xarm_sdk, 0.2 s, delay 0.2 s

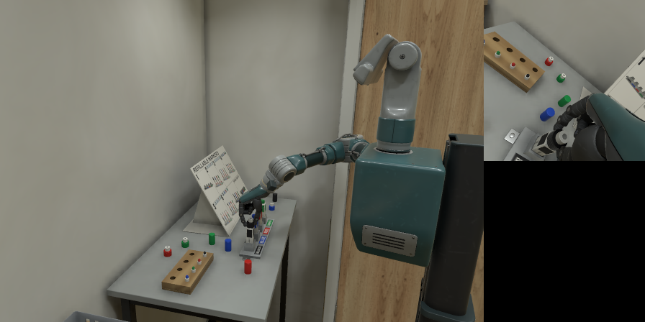R 485 -149 112, 0 0 -100, 97 25 0, 6, tips 7 31 125, 26 59 126, 7 45 70, -10 42 62, -21 41 56. Base. Camera 1 799 617, 46 -85 -26, -88 -48 1
arm.set_servo_cartesian([484.9, -149.5, 112.4, -179.9, -0.3, 104.6])
arm.set_gripper_position(53)
arm.move_thumb(6.6, 31.0, 124.8)
arm.move_index(26.0, 59.3, 126.0)
arm.move_middle(6.7, 44.6, 69.7)
arm.move_ring(-9.6, 41.6, 61.6)
arm.move_little(-21.4, 40.7, 55.5)
base.move(0.0, 0.0, 0.0)

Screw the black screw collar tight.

arm.set_servo_cartesian([484.0, -148.9, 112.3, -179.8, -0.2, 104.6])
arm.set_gripper_position(0)
arm.move_thumb(20.6, 45.6, 118.9)
arm.move_index(19.0, 44.3, 119.0)
arm.move_middle(6.7, 44.6, 68.9)
arm.move_ring(-9.6, 41.6, 60.9)
arm.move_little(-20.8, 40.8, 54.7)
base.move(0.0, -0.1, 0.0)
